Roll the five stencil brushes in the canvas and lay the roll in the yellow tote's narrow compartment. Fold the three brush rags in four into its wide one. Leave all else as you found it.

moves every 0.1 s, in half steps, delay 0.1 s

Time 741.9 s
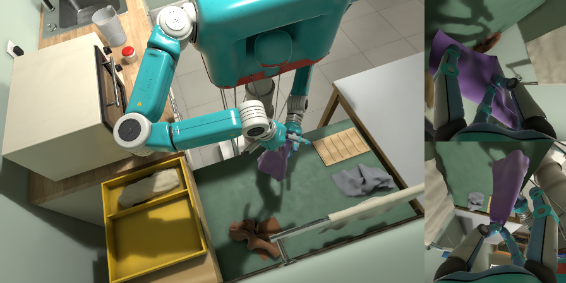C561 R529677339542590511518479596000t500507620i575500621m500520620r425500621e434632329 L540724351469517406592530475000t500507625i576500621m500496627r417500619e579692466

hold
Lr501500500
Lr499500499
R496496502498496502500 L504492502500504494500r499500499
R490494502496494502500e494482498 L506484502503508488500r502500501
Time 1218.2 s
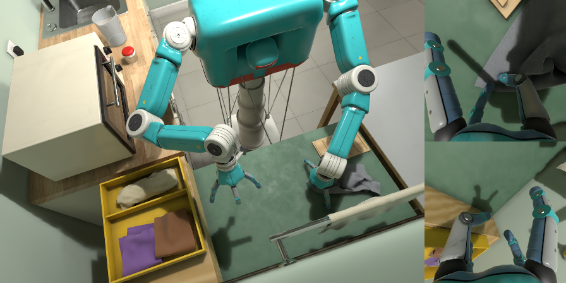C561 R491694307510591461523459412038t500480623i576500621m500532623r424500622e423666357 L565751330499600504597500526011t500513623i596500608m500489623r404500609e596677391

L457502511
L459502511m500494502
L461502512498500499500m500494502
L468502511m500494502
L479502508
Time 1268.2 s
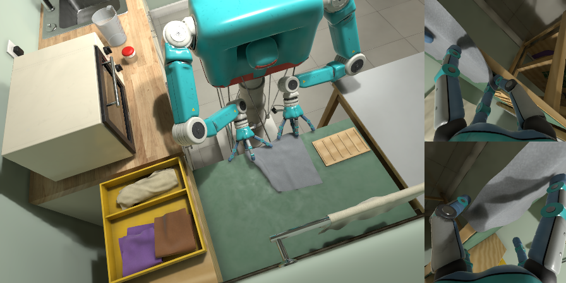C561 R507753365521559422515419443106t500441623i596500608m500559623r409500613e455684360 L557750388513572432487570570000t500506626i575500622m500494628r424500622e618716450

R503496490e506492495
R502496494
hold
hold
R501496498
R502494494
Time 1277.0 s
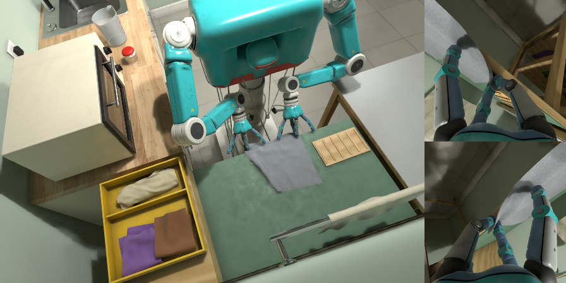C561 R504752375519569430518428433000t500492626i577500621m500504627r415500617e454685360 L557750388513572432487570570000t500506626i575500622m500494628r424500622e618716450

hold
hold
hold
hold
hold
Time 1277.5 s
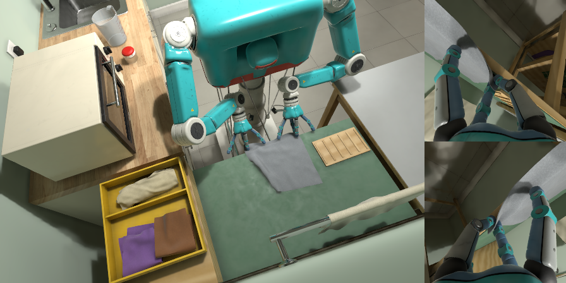C561 R504752375519569430518428433000t500491626i576500622m500504627r415500617e454684360 L557750388513572432487570570000t500506626i575500622m500494628r424500622e618716450

hold
hold
hold
hold
hold
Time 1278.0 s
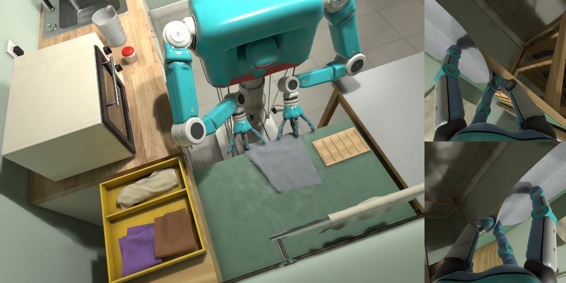C561 R504752375519569430518428433000t500491626i576500622m500504627r415500617e454684360 L557750388513572432487570570000t500506626i575500622m500494628r424500622e618716450

hold
hold
hold
hold
hold
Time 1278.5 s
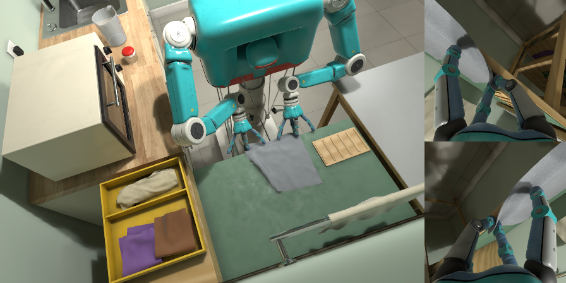C561 R504752375519569430518428433000t500491626i576500622m500504627r415500617e454685360 L557750388513572432487570570000t500506626i575500622m500494628r424500622e618716450

hold
hold
hold
hold
hold
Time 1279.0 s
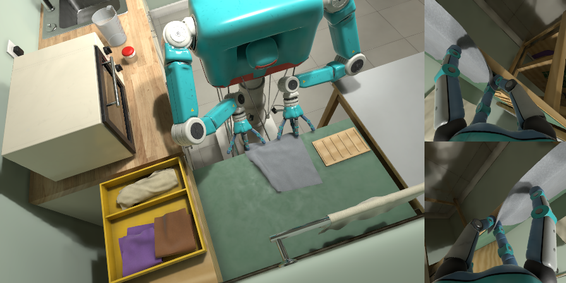C561 R504752375519569430518428433000t500491626i576500622m500504627r415500617e454685360 L557750388513572432487570570000t500506626i575500622m500494628r424500622e618716450

hold
hold
hold
hold
hold
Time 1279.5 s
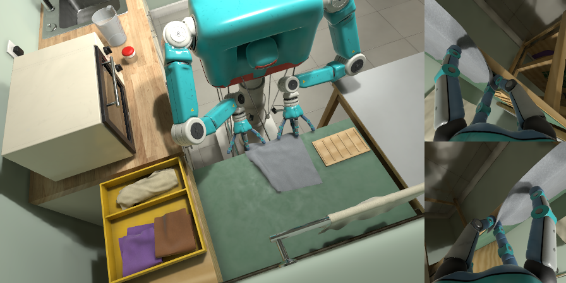C561 R504752375519569430518428433000t500491626i576500622m500504627r415500617e454684360 L557750388513572432487570570000t500506626i575500622m500494628r424500622e618716450

hold
hold
hold
hold
hold
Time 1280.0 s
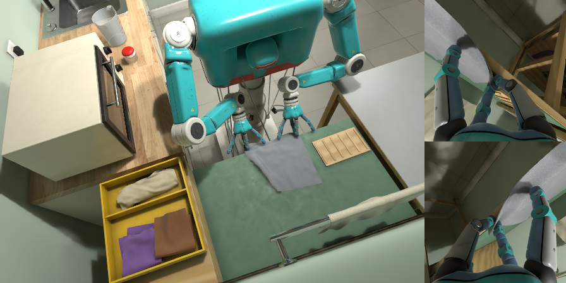C561 R504752375519569430518428433000t500491626i576500622m500504627r415500617e454684360 L557750388513572432487570570000t500506626i575500622m500494628r424500622e618716450

hold
hold
hold
hold
hold
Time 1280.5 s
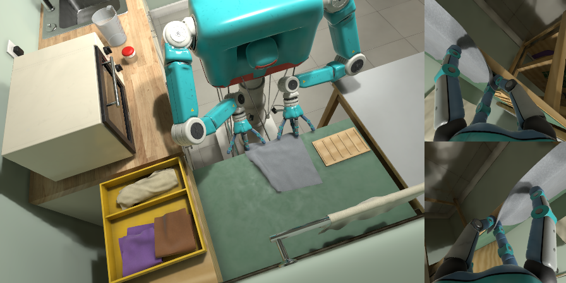C561 R504752375519569430518428433000t500491626i576500622m500504627r415500617e454684360 L557750388513572432487570570000t500506626i575500622m500494628r424500622e618716450

hold
hold
hold
hold
hold
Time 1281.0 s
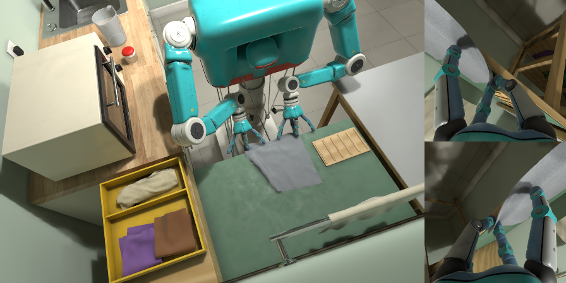C561 R504752375519569430518428433000t500491626i576500622m500504627r415500617e454685360 L557750388513572432487570570000t500506626i575500622m500494628r424500622e618716450

hold
hold
hold
hold
hold
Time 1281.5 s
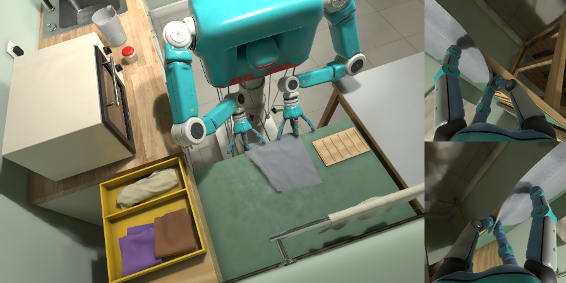C561 R504752375519569430518428433000t500491626i576500622m500504627r415500617e454684360 L557750388513572432487570570000t500506626i575500622m500494628r424500622e618716450

hold
hold
hold
hold
hold
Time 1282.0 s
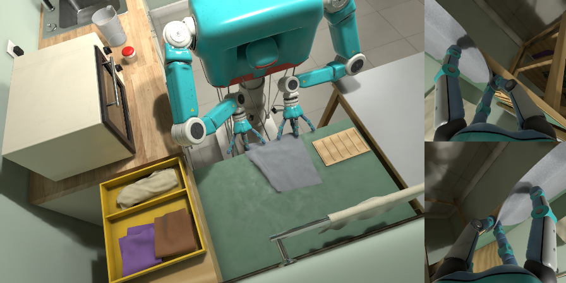C561 R504752375519569430518428433000t500491626i576500622m500504627r415500617e454684360 L557750388513572432487570570000t500506626i575500622m500494628r424500622e618716450

hold
hold
hold
hold
hold
hold
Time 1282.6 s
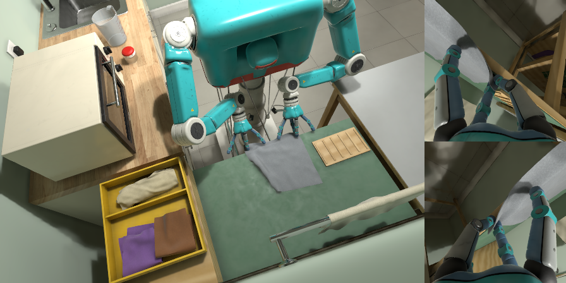C561 R504752375519569430518428433000t500491626i576500622m500504627r415500617e454684360 L557750388513572432487570570000t500506626i575500622m500494628r424500622e618716450

hold
hold
hold
R500494500 L500496500
R501480496504500499500 L501484496503502505500
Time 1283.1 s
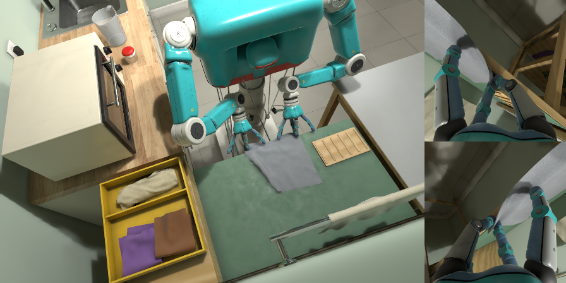C561 R504752375519569430518428433000t500491626i576500622m500504627r415500617e454684360 L557750388513572432487570571000t500506626i575500622m500494628r424500622e618716450

R502466492508498500500e491468481 L502468492506502508500
R503458490510498501500e490458476 L505460489505502510500
R503456488512498501500e487458480 L505460489507504510500
R504456487512498501500e483456480 L503458488507504510500
R503454484512498501500e483452480 L503454488507504510500
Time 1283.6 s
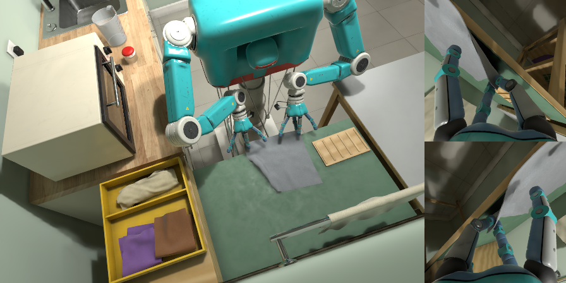C561 R505742372519576438520435427000t500491626i576500622m500504627r415500617e451674355 L558740385504577436483564575000t500506626i575500622m500495627r424500622e621714447

R503452484513498500500e480448482 L504452487507502512500
R504450485513498500500 L504452487509502513500
R505446483514498502500 L504450485509502511500e509484469
R504444478513496504500 L505446483510500509500
R505442476513496504500 L505442483513498506500m500535476
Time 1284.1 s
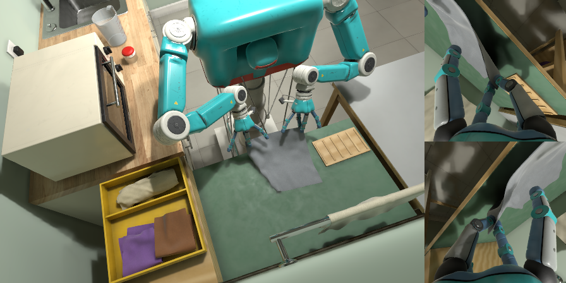C561 R506728367519584449523445419000t500491626i576500622m500504627r415500617e444658350 L559727381495582443478555581000t500506626i575500622m500495627r424500622e623710439

R505438476513496504500e477430493 L504438480513496504500
R506436473513494504500e476426497 L502434478513494504500
R506436471513494504500e473426500 L504434478513494504500t500475483
R507436469513494504500e474428505 L504436480513494504500e487466436
R508436465513492504500 L500436485513492506500e514436423
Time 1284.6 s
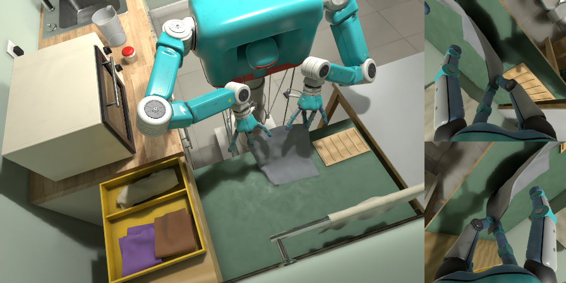C561 R508711359518590461529457414000t500491626i576500622m500503627r415500617e437638350 L560710375494588454472543586000t500506626i575500622m500495627r424500622e618704423

R509436461513486506500 L498434491515488506500e531408415
R512434458513478506500 L499434498515482504500e530396419
R517434455511474505500m500466476 L496434501513478506500e520398431
R520436454511472505500 L493436504513476506500e510406443
R524444455509470505500 L492444506513474506500e503420455
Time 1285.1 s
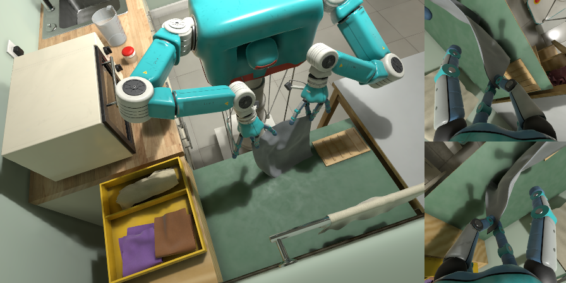C561 R512694347520595476548470418000t500491626i576500622m500503627r415500617e432623353 L559693375496593465456530584000t500506626i575500622m500496627r424500622e624678403

R523454457509470505500 L490454505512474508500e499436468
R521470462507470506500 L488468505510476507500e496454478
R522482467505470506500 L490480505508476507500e496464484
R523488471503468505500 L487488509506474508500e498468487
R524490476501468502500 L485490510504474507500e500468487
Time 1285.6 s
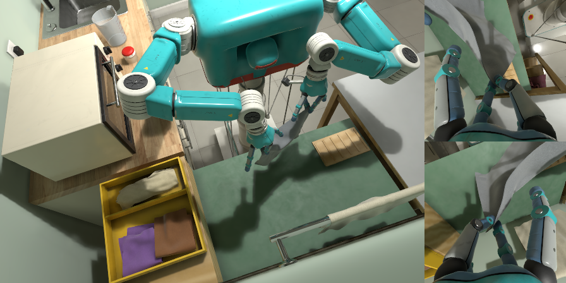C561 R518687337520597489571477434000t500491626i576500622m500503627r415500617e437622352 L557686376498596473434519573000t500506626i575500622m500496627r424500622e624664396

R525492480499470502500 L485492510505476506500e495468488
R525492480499472502500 L484492512505476506500e493472490
R526494483501474502500 L482492511504478507500e495468490
R525496486501476502500 L482494511505480506500e495466490
R524496488501476502500 L482496511505480506500e490466491
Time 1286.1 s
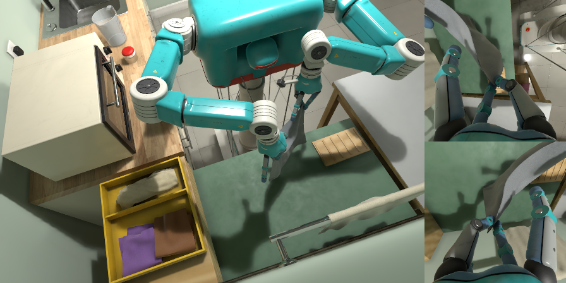C561 R525686332520598495587480454000t500491626i576500622m500503626r415500617e445625351 L552685379498597477419513558000t500504625i575500622m500497627r424500622e622655393

R526494489499476502500 L480496511504482507500e496468493
R526496489499478502500 L482498511504482507500e492468493
R523496492501482502500 L484496512503484505500e492468493
R513496498499488502500 L489496509501490502500e493480496
R504498501
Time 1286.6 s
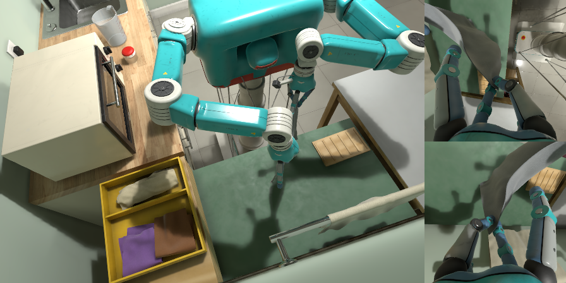C561 R532686329518598500594482472000t500491626i576500622m500503626r415500617e453627350 L548685382497598479411507544000t500504625i575500622m500496627r424500622e620647391

hold
hold
hold
L499496502
hold
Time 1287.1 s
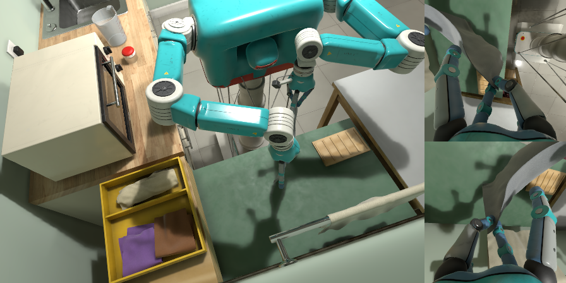C561 R532686329518598500594482471000t500491626i576500622m500503626r415500617e453627350 L548685382497598479411507545000t500504625i575500622m500496627r424500622e620647391

hold
hold
hold
hold
hold
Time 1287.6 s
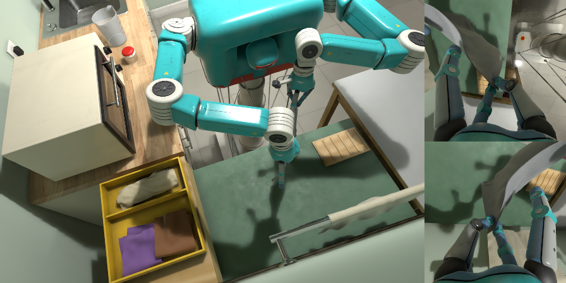C561 R532686329518598500594482471000t500491626i576500622m500503626r415500617e453627350 L548684382497598479411507545000t500504625i575500622m500496627r424500622e620647391

hold
hold
hold
hold
hold
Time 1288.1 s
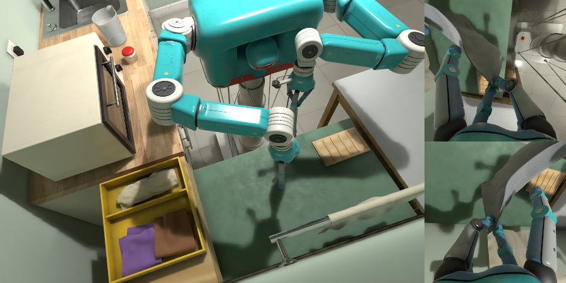C561 R532686329518598500594482471000t500491626i576500622m500503626r415500617e453627350 L548684382497598479411507545000t500504625i575500622m500496627r424500622e620647391

hold
hold
hold
hold
hold
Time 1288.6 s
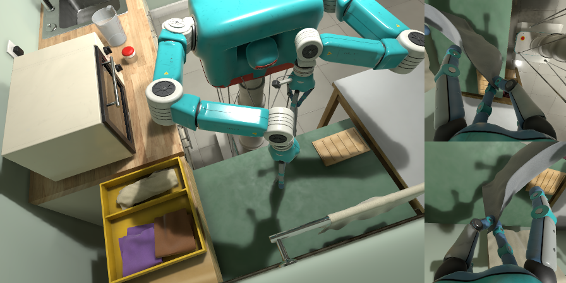C561 R532686329518598500594482471000t500491626i576500622m500503626r415500617e453627350 L548684382497598479411507545000t500504625i575500622m500496627r424500622e620647391

hold
hold
hold
hold
hold
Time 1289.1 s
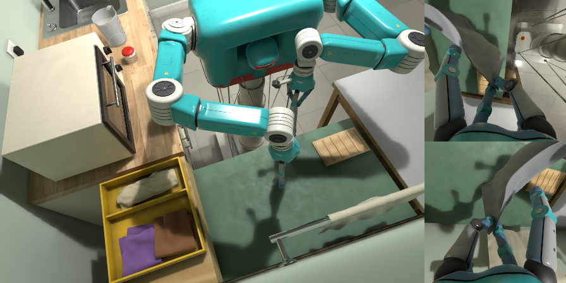C561 R532686329518598500594482471000t500491626i576500622m500503626r415500617e453627350 L548684382497598479411507545000t500504625i575500622m500496627r424500622e620647391

hold
hold
hold
hold
hold
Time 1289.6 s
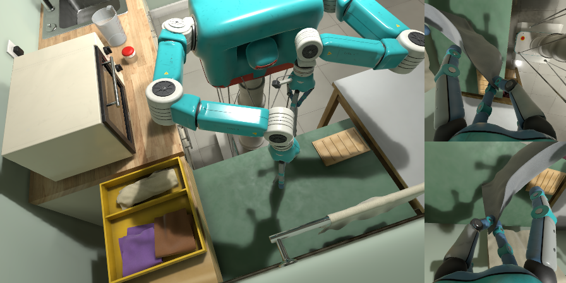C561 R532686329518598500594482471000t500491626i576500622m500503626r415500617e453627350 L548684382497598479411507545000t500504625i575500622m500496627r424500622e620647391

hold
hold
hold
hold
hold
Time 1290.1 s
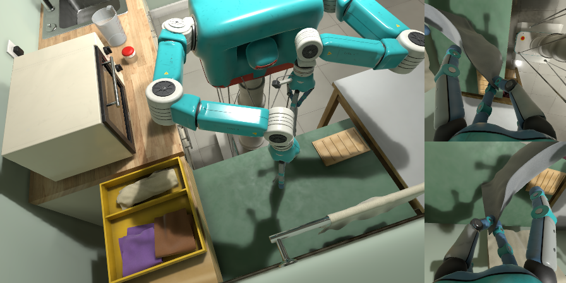C561 R532686329518598500594482471000t500491626i576500622m500503626r415500617e453627350 L548684382497598479411507545000t500504625i575500622m500496627r424500622e620647391

hold
hold
hold
hold
hold
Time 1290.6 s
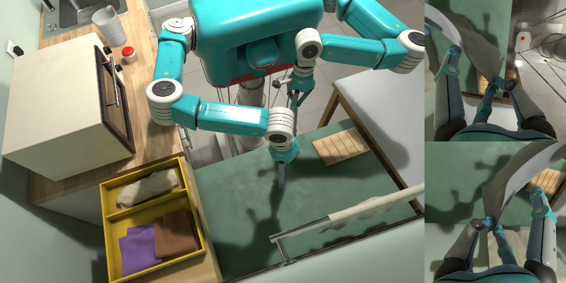C561 R532686329518598500594482471000t500491626i576500622m500503626r415500617e453627350 L548684382497598479411507545000t500504625i575500622m500496627r424500622e620647391

hold
hold
hold
hold
hold
hold
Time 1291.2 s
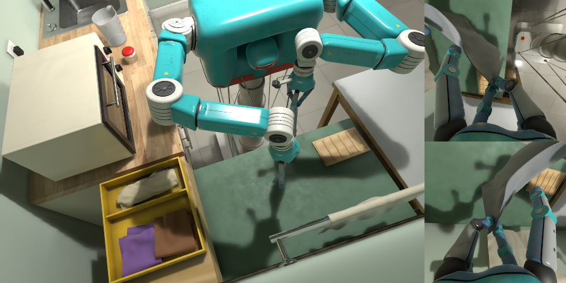C561 R532686329518598500594482471000t500491626i576500622m500503626r415500617e453627350 L548684382497598479411507545000t500504625i575500622m500496627r424500622e620647391

hold
hold
hold
hold
hold
hold
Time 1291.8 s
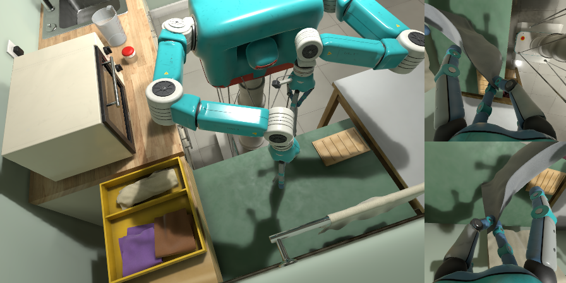C561 R532686329518598500594482471000t500491626i576500622m500503626r415500617e453627350 L548684382497598479411507545000t500504625i575500622m500496627r424500622e620647391

hold
hold
hold
hold
hold
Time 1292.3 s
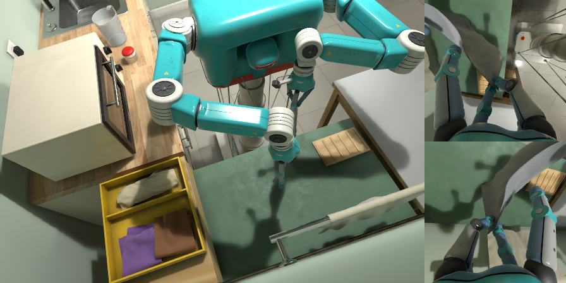C561 R532686329518598500594482471000t500491626i576500622m500503626r415500617e453627350 L548684382497598479411507545000t500504625i575500622m500496627r424500622e620647391

hold
hold
hold
hold
hold
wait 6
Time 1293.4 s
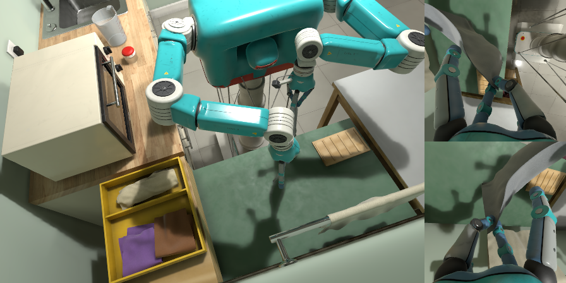C561 R532686329518598500594482471000t500491626i576500622m500503626r415500617e453627350 L548684382497598479411507545000t500504625i575500622m500496627r424500622e620647391

hold
hold
hold
hold
hold
hold
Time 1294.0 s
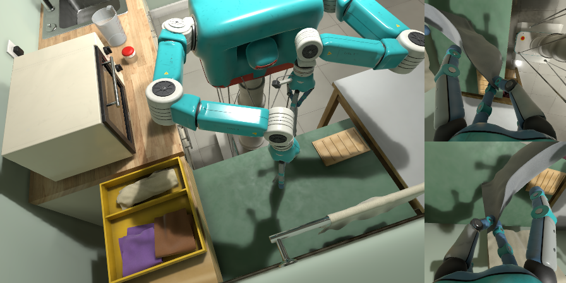C561 R532686329518598500594482471000t500491626i576500622m500503626r415500617e453627350 L548684382497598479411507545000t500504625i575500622m500496627r424500622e620647391

hold
hold
hold
hold
hold
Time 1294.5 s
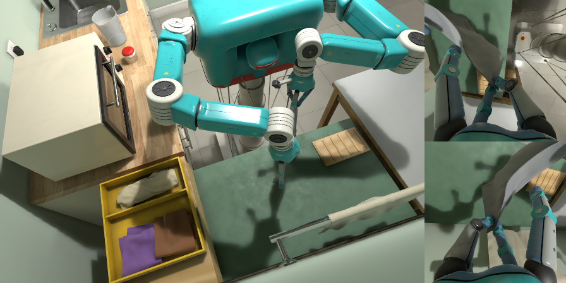C561 R532686329518598500594482471000t500491626i576500622m500503626r415500617e453627350 L548684382497598479411507545000t500504625i575500622m500496627r424500622e620647391

hold
hold
hold
hold
hold
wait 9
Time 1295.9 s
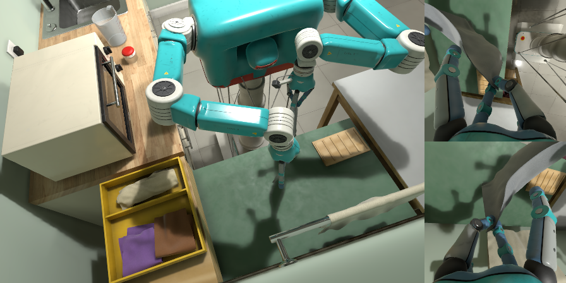C561 R532686329518598500594482471000t500491626i576500622m500503626r415500617e453627350 L548684382497598479411507545000t500504625i575500622m500496627r424500622e620647391

hold
hold
hold
R503496497501492502500 L487498502499498502500e493484496
R506496493501484504500 L475498501499496504500e486474492
R506498493501482504500 L468498501500494506500e480486490
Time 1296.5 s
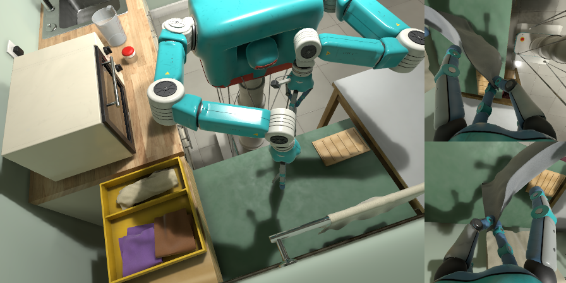C561 R532686328517599501596484477000t500491626i576500622m500503626r415500617e455627350 L545685382496598479410506543000t500504625i575500622m500496627r424500622e619644390

R506498493501482504500 L468498501500494508500e478498491
R509498492501478504500 L466498501500494508500
R506498493499476504500 L465498500500494508500
R506500495498476506500 L461500497500492506500
R506500495500476506500 L454502495500490508500
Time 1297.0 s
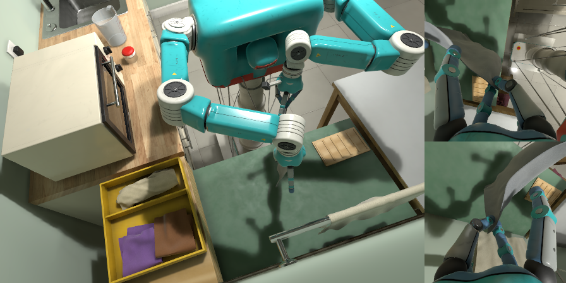C561 R534686326511599505599489498000t500491626i576500622m500503626r415500617e461629350 L535685381491597479407499537000t500504625i575500622m500496627r424500622e612645387

R509504496500472506500 L446506493497488510500
R509510496498470508500 L442510491496488507500e448538487
R506514500498472508500 L452514492496488507500e443586496
R506516500498476508500 L468518495497486510500e456604508
R510524503498484506500 L487524500497492510500e485576514
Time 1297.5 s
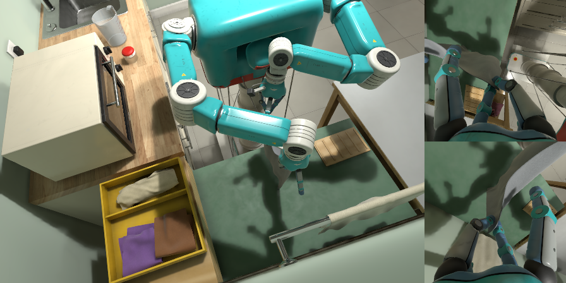C561 R536690325503600506597496523000t500491626i576500622m500503626r415500617e468632351 L522689379486596476404492526000t500503624i575500622m500496627r424500622e598660386

R511530505 L503530503495498509500
R511532505501500498500 L513534506495500509500
R513530504502502494500 L517532507
R515528504500500492500 L519528508499500502500
R519524508501500490500 L519524508499500502500
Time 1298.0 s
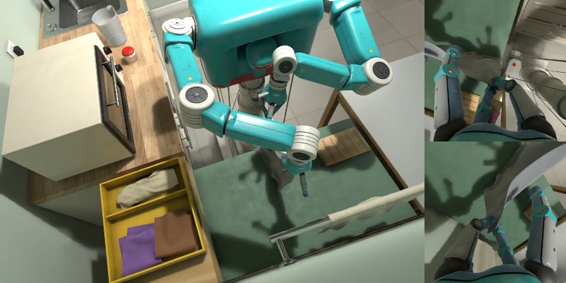C561 R540699325505600507596493526000t500491626i576500622m500503626r415500617e471637351 L525698379480594473404487525000t500503624i575500622m500496627r424500622e604670390

R520522510503500490500 L521522508
R522518509503500490500 L524522509
R523516507503500490500 L525518507
R522516509502500492500 L523516507
R524514509500500494500 L524514509
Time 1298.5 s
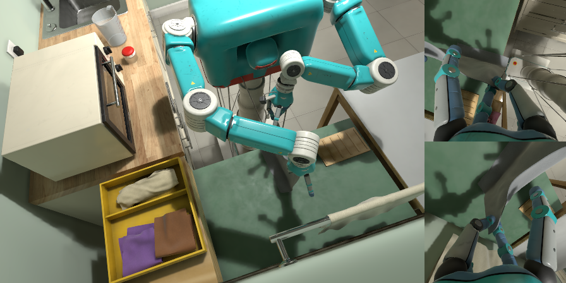C561 R546705327514599510595484526000t500491626i576500622m500503626r415500617e473643352 L531704381479594473404486525000t500503624i575500622m500496627r424500622e612674394

R523512507500500494500 L524512509
R523510507502500492500 L524510509
R521508508502500494500 L522510509
R513504506501500496500 L513504506
Re502498501
